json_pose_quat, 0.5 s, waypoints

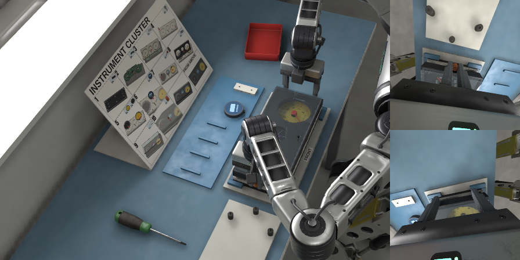R 311 -72 52, -1 -3 -100, -99 10 0, 76. L 347 270 54, 0 3 -100, 100 -9 0, 12. Base. Camera 135 1038 1245, 27 -58 -77, -94 -34 -8
{"right": {"position": [0.311, -0.072, 0.052], "rotation": [0.013, 0.670, -0.742, 0.009], "gripper": 0.076}, "left": {"position": [0.347, 0.270, 0.054], "rotation": [0.009, -0.740, -0.673, -0.009], "gripper": 0.012}, "base": [0.000, 0.000, 0.000]}

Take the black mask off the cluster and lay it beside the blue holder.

{"right": {"position": [0.334, -0.049, 0.109], "rotation": [0.000, 0.671, -0.742, 0.000]}, "left": {"position": [0.368, 0.275, 0.109], "rotation": [0.000, -0.741, -0.671, -0.002], "gripper": 0.008}, "base": [-0.001, 0.000, 0.000]}
